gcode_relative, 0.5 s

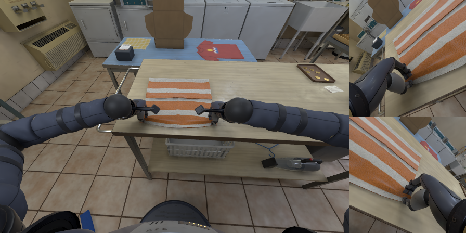R 495 -144 876, 5 0 -100, 100 0 5, 7, tips 16 36 123, 23 58 125, 6 58 124, -10 41 59, -21 41 53. L 492 165 876, 5 0 -100, -100 0 -5, 6, tips 16 -37 123, 23 -57 125, 6 -58 124, -10 -41 59, -21 -40 53. Base. Head 3 50. Camera 126 4 1335, 64 3 -77, 5 -100 0

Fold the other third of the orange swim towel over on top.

T1 G91 G1 X1.6 Y0.2 Z0.4 A0.0 B0.0 C0.0 S0.0
T1 M100 (thumb) 1.4 17.3 -6.4
T1 M100 (index) -0.6 -9.1 -3.2
T1 M100 (middle) -0.4 -8.2 -4.1
T1 M100 (ring) 0.1 -0.1 2.1
T1 M100 (little) 0.3 0.2 2.1
T2 G91 G1 X0.9 Y-0.2 Z0.1 A0.0 B0.0 C0.0 S0.0
T2 M100 (thumb) 2.1 -16.5 -5.6
T2 M100 (index) -1.5 8.3 -3.0
T2 M100 (middle) -0.1 8.4 -2.8
T2 M100 (ring) 0.2 -0.2 1.7
T2 M100 (little) -0.7 -0.6 1.5
